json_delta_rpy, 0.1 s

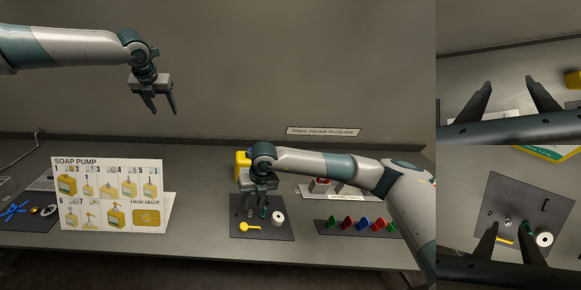R 501 -117 95, 0 0 -100, 16 -99 0, 42. L 733 244 377, 42 0 -91, -1 -100 0, 75. Base. Camera 142 4 682, 78 3 -63, 4 -100 0

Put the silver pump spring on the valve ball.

{}
